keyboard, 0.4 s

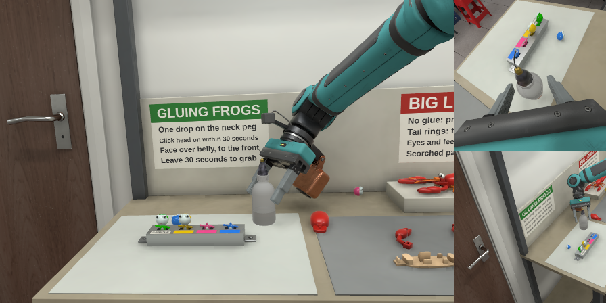R 65 255 803, -56 73 -39, -57 0 82, 68. Camera 1122, -1 20 98, 100 5 0

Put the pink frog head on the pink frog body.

> d52 r38 s4 i6 q9 l7
